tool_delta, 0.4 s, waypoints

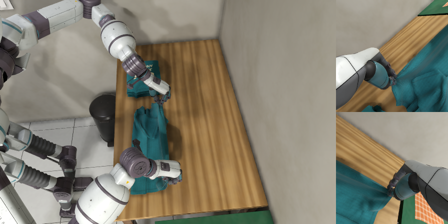R -28 1057 416, -1 100 0, 100 1 7, 0, tips 22 49 154, 31 66 155, 6 62 153. L -69 1067 828, 0 100 -1, -99 0 17, 0, tips 20 -47 154, 30 -61 154, 6 -61 155. Base. Camera 1181, -2 81 58, 100 3 0

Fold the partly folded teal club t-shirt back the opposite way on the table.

R500498494500500500500t505541480i498472487m501490495 L500501495500500499500t506460481i497526487m501514492 B500500500
